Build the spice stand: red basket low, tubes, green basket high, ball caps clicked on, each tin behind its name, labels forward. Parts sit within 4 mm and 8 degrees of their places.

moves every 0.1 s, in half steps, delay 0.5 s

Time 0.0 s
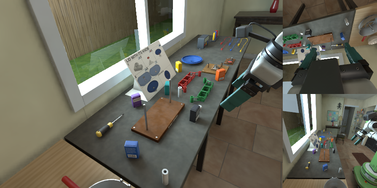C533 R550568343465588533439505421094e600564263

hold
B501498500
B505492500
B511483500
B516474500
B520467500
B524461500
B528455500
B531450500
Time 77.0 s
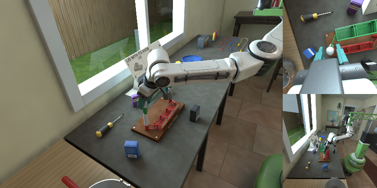C533 R487612400469592523560500580042e588560383

R512450523500498500500e505472485
R520460541500494500512
R532478565499490498500
R541492583501488497528
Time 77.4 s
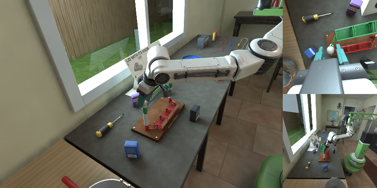C533 R487606400469592523560500580042e588557382

R545500597501488497500
R547500600501488497528e502498496
R549500604499488498500
R549500604499486498500
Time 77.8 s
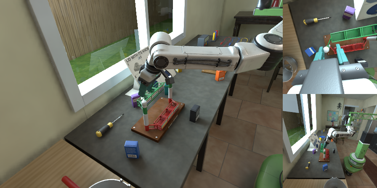C533 R491598408468592521556501583042e590554378

R549500604501486497500
R549500604501486497500e476492526
R549500604501486497500e472486531
R549500604499486498500
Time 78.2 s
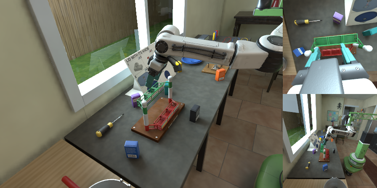C533 R501598429467593518548500588077e591554377

R546508599499486498500
R544518592501488497500
R539540584501490497500
R534560571500490500500e479528543
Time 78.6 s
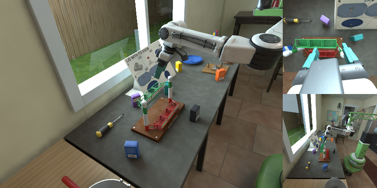C533 R512598451467593514539500592078e587553382

R529582560500492500500e484534540
R525592548500494500500
R519590540500496500500
R514576531500496500500
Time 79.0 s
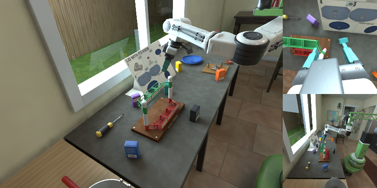C533 R522603471467594510530500595078e580555392

R510552520
R506532510500498500500
R502514503
R501504502
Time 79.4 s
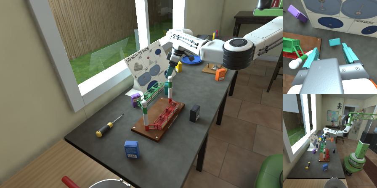C533 R527621482467594508525500597078e578564400

hold
hold
hold
hold
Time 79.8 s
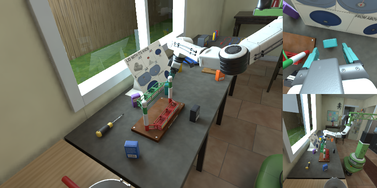C533 R528629485467594508523500597078e578569403

R500498500
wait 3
R494512501
R489528502e500508507
R486544504500502500500e500514512
R481550504500502500460
R485542502500500500460
R491526501500500500460
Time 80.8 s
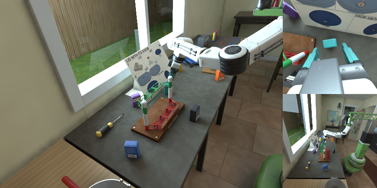C533 R528630485467594508523500597078e578569404

R497512502
R498504501500500500460
R500498500500500500460
R502500499500500500490
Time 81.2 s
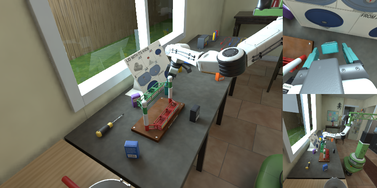C533 R524640486467594508524500597078e578573406

R500500500500500500490
R500500500500500500490
hold
hold
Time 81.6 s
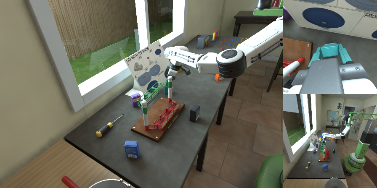C533 R524641486467594508524500597054e578574407

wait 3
R500490500
R501476497
R497454490
R491434482500504500500e495462480
R484416470500506500500e496450470
R479404461500508500500e500446465
R478400455500508500500e503446463
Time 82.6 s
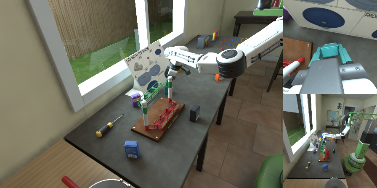C533 R524640486467594508524500597054e578573407

R475398452500510500500e506448464
R473402448500510500500e509452464
R471406445500510500500e510466470
R469424437500512500500e514488473
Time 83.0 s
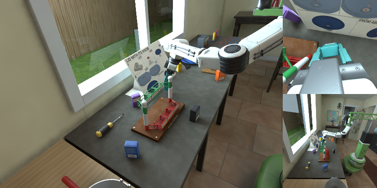C533 R521625481467594509527500596054e578564401

R464444428500514500500
R456468417500516500500
R453484407500518500500
R453498402500518500500
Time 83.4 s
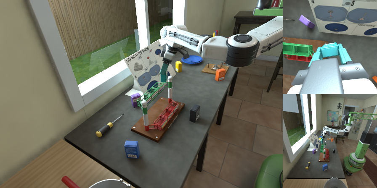C533 R516604471468594512534500594054e579554393

R453502407498518501500e515496479
R460508422498514501500
R470512439500510500500
R482514462500506500500
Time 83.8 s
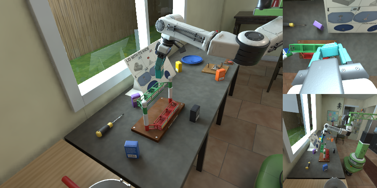C533 R507593455470594515544500590054e583554387

R490512480498504501500
hold
hold
hold
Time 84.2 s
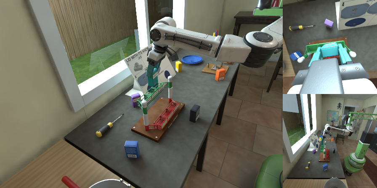C533 R498595436472594518555500584054e585554385

R500506500
R500514500
R502524499
R502532499
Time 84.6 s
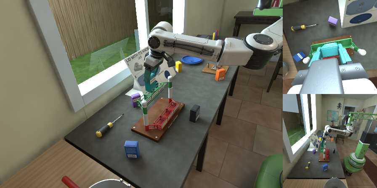C533 R496597433472594519557500582054e585555385

R502538499
R503536501
R503526501
R500514500
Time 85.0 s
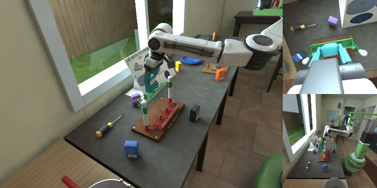C533 R496600433472594519557500582054e585556385

R500506500
hold
hold
hold
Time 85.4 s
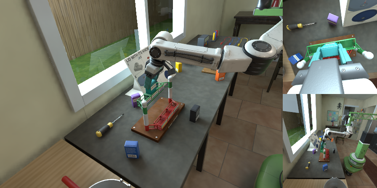C533 R496607432472594519557500582054e586561385

R500498500500500500510
R500498500500500500505
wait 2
R502500499
Re501496497
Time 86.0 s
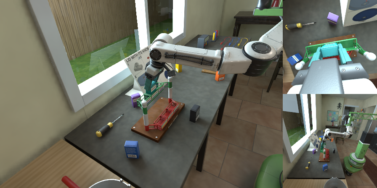C533 R496608432472594519557500582054e586561385

hold
hold
hold
hold
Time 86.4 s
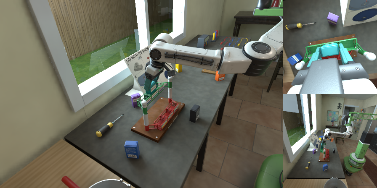C533 R496608432472594519557500582059e586561385

hold
R500488500
R501474502
R501458502
R503448505
R510450520500496500500e495470499
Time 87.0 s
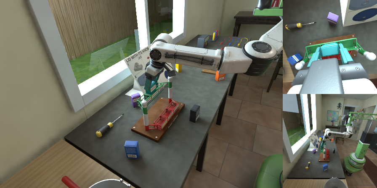C533 R496608432472594519557500582059e586561385

R517460536500494500500e492474502
R526476559499490498500e492484507
R535492577501486497507e488494514
R542504589501484497500e485500521
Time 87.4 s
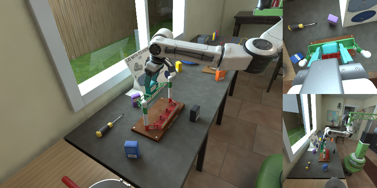C533 R497600433472594519557500582059e586557384

R545512594499482498512e482504528
R546518596499482498500e479506534
R547522598499482498508e477510540
R546524596500482500500e474506546
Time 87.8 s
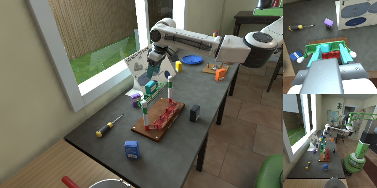C533 R502595444472594516550500586059e584553386

R545526597500482500503
R544526595502482499500
R545526594501482497500
R545526594499482498500e474510572
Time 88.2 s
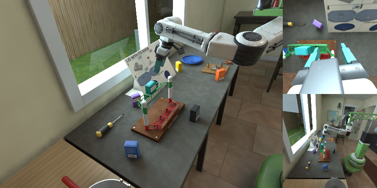C533 R512598465471595512538500592075e580554393

R545526597500482500500e476508576
R546526596500482500500e479510581
R546526596500482500500e482512586
R546526596500484500500e486510588
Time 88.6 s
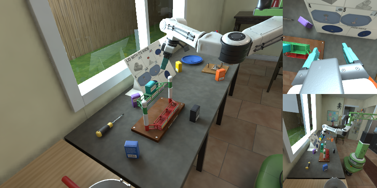C533 R522604485470595508526500597078e574557405

R544526595501484502500
R545526594501482502500
R546526596500482500500
R546526596498482501500e507508604
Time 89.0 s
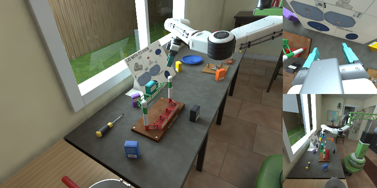C533 R532610505469595503512500599078e569559423

R545526594499482503500e512504605
R544526595501484502500e519506605
R545526594501484502500
R545526594501482502500
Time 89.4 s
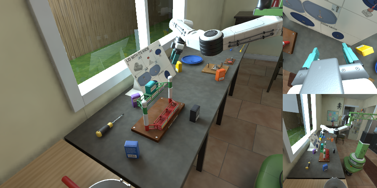C533 R541616526469595499499500600078e569562444

R543526591502482503500
R538526578501486502500
R531526563499490503500
R519518542501494502500e526496547
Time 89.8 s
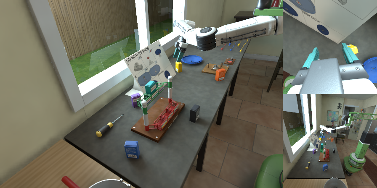C533 R551622546468595495486501599078e573564466

R512512523501496502500
R502504508
hold
hold
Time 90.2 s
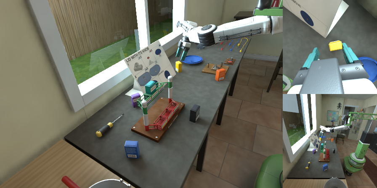C533 R560627563467594491475501597078e582566485

hold
R495514499
R489528497
R485544495
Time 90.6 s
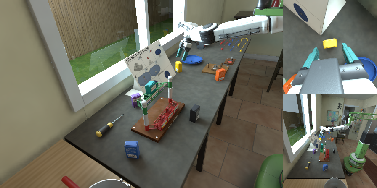C533 R561629566467594491474500596078e584565489

R484550496500500500460
R486542497500500500460
R491524496500500500460
R496510498
R499504498500500500460
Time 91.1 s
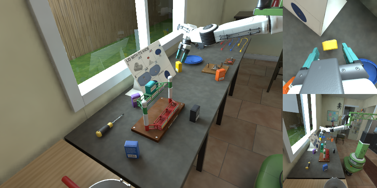C533 R559635565467594491474500596078e585568489

R500500500500500500460
R500500500500500500460
R500500500500500500490
R500500500500500500490
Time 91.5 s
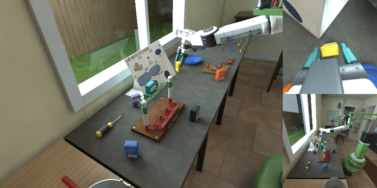C533 R557641565467594490473500596062e587570489

R500500500500500500490
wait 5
R501492497
R499480494500502500500
R494460483500504500500
R489444467500504500500e465476458
R483434449500508500500
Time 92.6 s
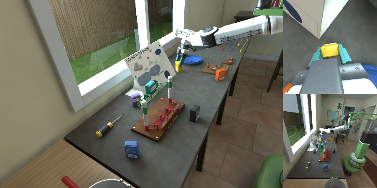C533 R557641565467594491474500596054e587570489

R478430434500510500500
R474436418500512500500
R471442410500514500500
R470450404499514498500e467480399
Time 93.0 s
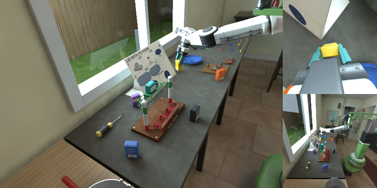C533 R556634561467594491476500597054e582568484

R469454402499514498500e473478394
R469458402500514500500e481480395
R469460402500516500500e488482395
R469458402500516500500e495480395
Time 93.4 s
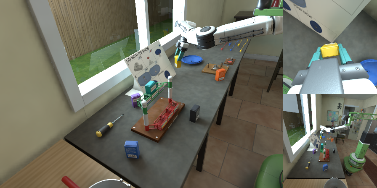C533 R550620545466594495485500599054e573564465

R469458402499514498500e502480398
R469458402497514499500e507478400
R469458402498516501500
R470458401500516500500
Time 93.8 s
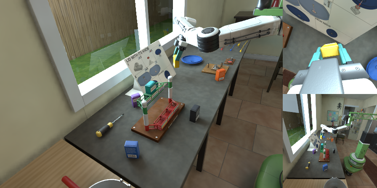C533 R543611524466594499496499600054e568560442

R469458402500514500500
R469458402500514500500e527476413
R469458402500516500500e532486418
R470460401500516500500e536500424
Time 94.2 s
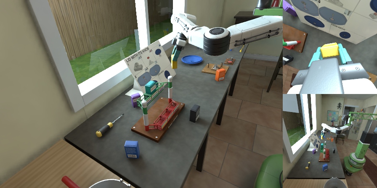C533 R536602503466594502507500600054e569556420

R469464402500514500500e537498431
R469470399500514500500e539496434
R468478398500516500500e540494438
R468494398500516500500e542500442
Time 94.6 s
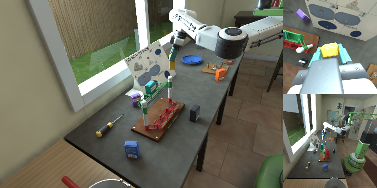C533 R529594482466594507519500598054e575552401

R468504400498516501500e541520452
R469520402498516501500
R471536405500514500500
R473550409500512500500
